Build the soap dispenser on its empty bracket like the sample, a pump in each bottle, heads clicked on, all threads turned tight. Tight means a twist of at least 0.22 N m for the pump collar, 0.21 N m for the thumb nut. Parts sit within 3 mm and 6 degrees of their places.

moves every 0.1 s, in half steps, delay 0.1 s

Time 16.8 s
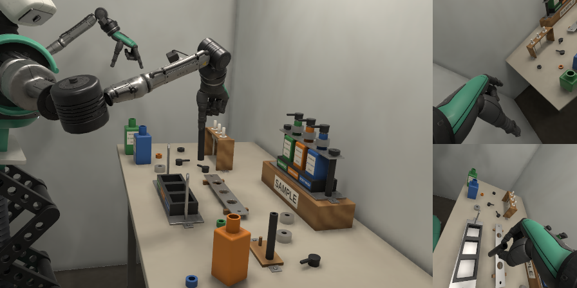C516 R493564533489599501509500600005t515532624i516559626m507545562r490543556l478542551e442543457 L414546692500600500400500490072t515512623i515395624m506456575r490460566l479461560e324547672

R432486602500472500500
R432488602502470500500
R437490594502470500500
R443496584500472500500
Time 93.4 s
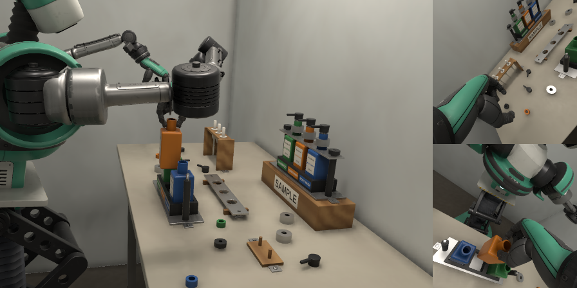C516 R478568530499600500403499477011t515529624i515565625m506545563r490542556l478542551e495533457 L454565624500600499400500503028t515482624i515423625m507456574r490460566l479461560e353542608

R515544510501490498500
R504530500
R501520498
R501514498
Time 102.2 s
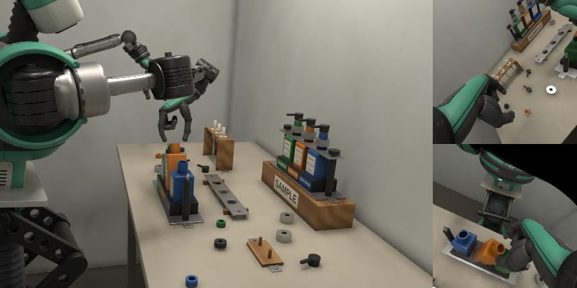C516 R478580542509595471404500472027t515517624i515576625m507543574r490540566l479539559e480531487 L454565624500600499400500503028t515482624i515423625m507456574r490460566l479461560e353542608

R502528494
R499524497t500503500i500497500
R500512500t500509500i500491500
Rt500512500i500488500
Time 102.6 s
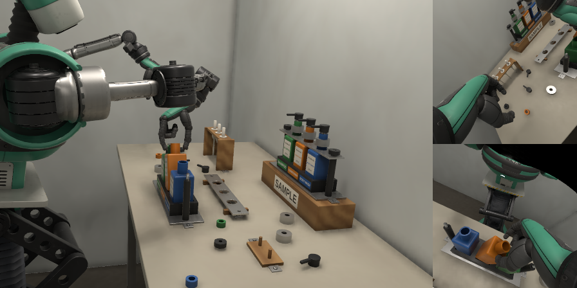C516 R478586541509595471404500471026t515518624i515575625m507543574r490540566l479539559e482535485 L454565624500600499400500503028t515482624i515423625m507456574r490460566l479461560e353542608

Rt500508500i500492500
Rt501504499i501495499
Rt501508498i502491497m500500497r500500497l500501498
Rt501513496i502486495l501500497
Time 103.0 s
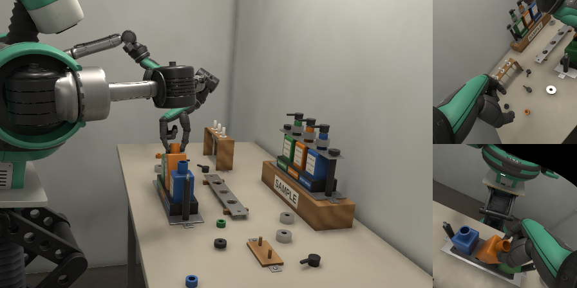C516 R478586541509595471404500471013t515526624i515566625m507543574r490540566l479539559e482536485 L454565624500600499400500503028t515482624i515423625m507456574r490460566l479461560e353542608

Rm500500497r500500497l501500497
Rt501514497i501488497m500500497r500500497l501501498
Rm500500497r500500497l500500498
Rt501509498i501493498m500500497r500500497l500500498
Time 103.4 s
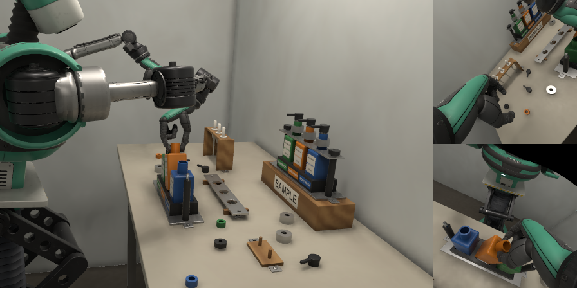C516 R478586541509595471404500471012t515527624i515564625m507543570r490540562l479539556e482536485 L454565624500600499400500503028t515482624i515423625m507456574r490460566l479461560e353542608

Rt500504499i500495499m500500497r500500497l500500498
Ri501495499m500500497l500501498
Rr499501498
R500496500502500501500m500501498l500501499
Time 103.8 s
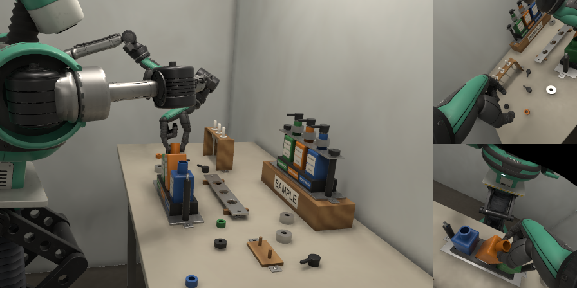C516 R478586541509595471404500471012t515527624i515565625m507544566r491540559l479540553e482536485 L454565624500600499400500503028t515482624i515423625m507456574r490460566l479461560e353542608

R503494499504500500500
R502492497508500503500
R503492492509500504500
R503492488512500503500
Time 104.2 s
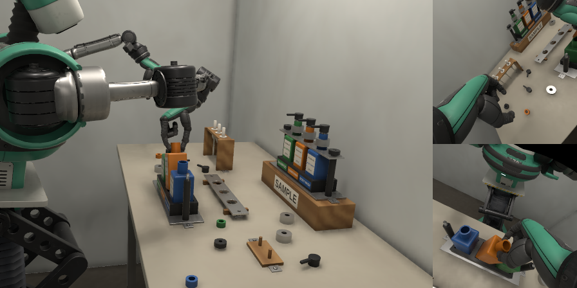C516 R478585541508596473404500471013t515527624i516565625m507545565r490541558l478541552e483535484 L454565624500600499400500503028t515482624i515423625m507456574r490460566l479461560e353542608

R504494486512500503500
R505496484512500503500
R505498484514500504500
R504500483514500504500
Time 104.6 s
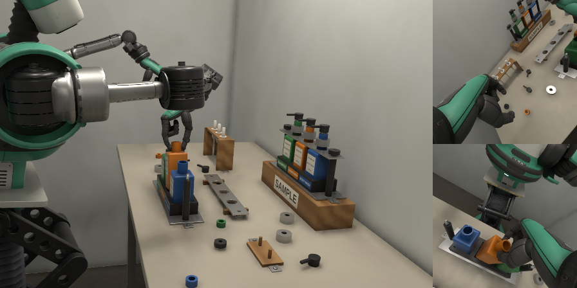C516 R479584538506598482404501471013t515527624i516566625m507545565r490541558l478541552e487535477 L454565624500600499400500503028t515482624i515423625m507456574r490460566l479461560e353542608

R504502483513500506500
R505502484513500506500
R505502484514500504500
R504504486512500503500
